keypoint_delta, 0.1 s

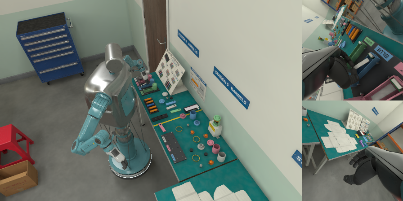R -266 1206 664, 1 100 0, 74 -1 -67, 38, tips 15 20 125, 21 73 125, 4 73 125. L -145 1484 1718, 24 97 8, -38 1 93, 1, tips 17 -34 106, 19 -57 108, 7 -44 65. Base. Camera 1536, -5 71 70, 100 7 0

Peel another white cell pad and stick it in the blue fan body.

R500500500497500503503500497t500499500 L500505501502500494499500503t500497498i501504498m500500500 B500500500
